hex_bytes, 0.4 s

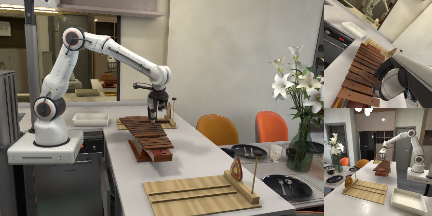R -29 399 1362, 1 100 4, -8 -4 100, 19, tips 21 46 176, 33 87 177, 9 87 177, -15 60 80, -31 60 73. Base. Camera 589, 1 24 97, 100 -5 0

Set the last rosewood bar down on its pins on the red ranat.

8774708F07ED80E5B9F72800800800800800800800800800800800800800800800800800800
